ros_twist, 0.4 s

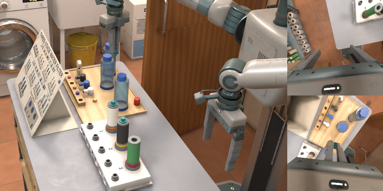R 558 -407 252, 0 1 -100, -90 -44 0, 13. L 468 352 307, 0 0 -100, 0 -100 0, 128. Base. Camera 1021 1113 1110, -31 -76 -57, -94 34 6

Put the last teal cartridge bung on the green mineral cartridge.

right_twist: {linear: {x: 0.042, y: 0.268, z: 0.002}, angular: {x: -0.02, y: 0.00, z: 0.34}}
right_gripper: {position: 0.000}
left_twist: {linear: {x: 0.000, y: 0.002, z: 0.000}, angular: {x: 0.00, y: 0.00, z: 0.00}}
left_gripper: {position: 0.128}
cmd_vel: {linear: {x: 0.000, y: 0.000}, angular: {z: 0.000}}
